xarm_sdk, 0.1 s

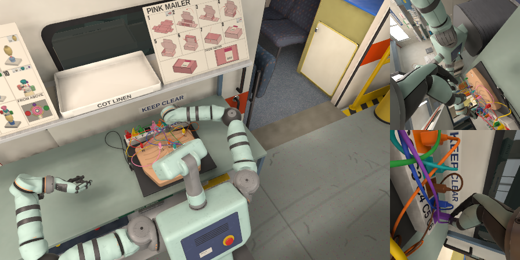R 692 -180 88, 6 -69 -72, 100 4 4, 0, tips 10 35 103, 13 49 106, 6 38 54. L 431 359 198, 50 -70 -51, 82 58 0, 16, tips 13 -19 104, 13 -60 106, 5 -36 62. Base. Camera -221 177 1096, 58 -27 -76, -44 -90 -2
right.set_servo_cartesian([691.7, -179.9, 88.5, 176.9, 43.5, 90.4])
right.set_gripper_position(0)
right.move_thumb(10.3, 35.3, 103.2)
right.move_index(13.2, 48.9, 105.5)
right.move_middle(5.6, 37.6, 53.7)
left.set_servo_cartesian([431.3, 359.3, 198.3, -179.8, 59.2, 125.4])
left.set_gripper_position(172)
left.move_thumb(12.5, -19.2, 104.4)
left.move_index(13.0, -59.7, 105.7)
left.move_middle(5.2, -36.4, 62.0)
base.move(0.0, 0.0, 0.0)

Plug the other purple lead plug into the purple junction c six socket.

right.set_servo_cartesian([690.1, -181.3, 78.9, 177.9, 43.3, 91.2])
right.move_thumb(14.7, 52.9, 95.2)
right.move_index(17.1, 27.1, 95.6)
right.move_middle(5.5, 37.2, 54.0)
left.set_servo_cartesian([432.2, 359.0, 198.3, -179.8, 59.2, 125.5])
left.set_gripper_position(171)
left.move_thumb(12.5, -19.1, 104.4)
left.move_index(13.0, -59.7, 105.9)
left.move_middle(5.1, -36.4, 62.2)
base.move(-0.1, -0.2, 0.0)
